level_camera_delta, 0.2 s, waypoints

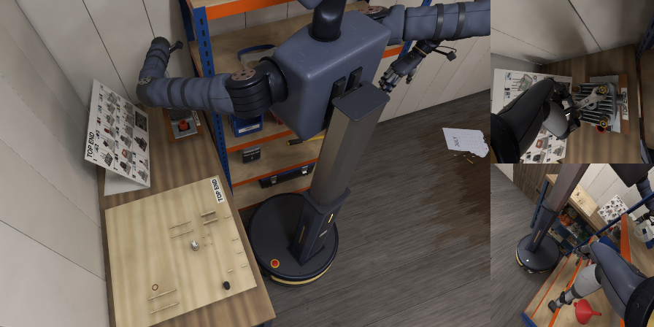R 581 893 949, 0 100 0, -88 0 -47, 96, tips 15 -12 123, 21 106 124, 4 106 125, -13 107 122, -28 104 102. L -376 936 1001, 20 91 -36, 78 -37 -51, 2, tips 18 -33 107, 19 -56 108, 6 -45 63, -10 -43 56, -22 -42 51. Base. Camera 1135, -3 83 55, 100 4 0

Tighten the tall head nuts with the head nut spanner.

R500500500t500500500i500500500m500500500r500500500 L500500502500500500498t500494496i501505498m500500500r500500500l500501501 B500500500
